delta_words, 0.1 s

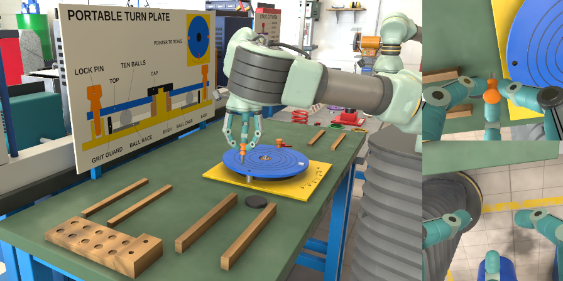R 599 254 1253, 0 100 0, 92 0 39, 54, tips 0 -35 147, 30 17 147, -30 17 147. L 83 297 878, 0 100 -1, 18 1 98, 14, tips 0 14 146, 13 -7 146, -14 -8 146. Base. Camera 424, 0 31 95, 100 -1 0

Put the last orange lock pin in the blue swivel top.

R right 0 tipaway 0 open 1t500500500i500499500m500500500 L right 21 down 16 away 30 tipaway 0 close 14t500490495i486508492m514508492 B500500500
